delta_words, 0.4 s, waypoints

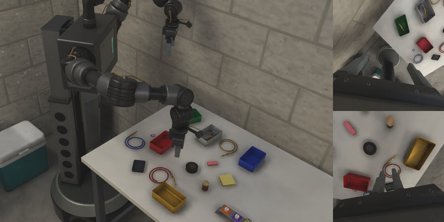R 109 1033 1114, 0 100 0, -17 0 -99, 20. L 68 806 1647, 0 100 0, -17 0 -99, 110. Base. Camera 1191, 3 59 81, 100 -6 0

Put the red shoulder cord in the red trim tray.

R down 29 away 3 cw 31 L right 0 tipaway 0 B500500500
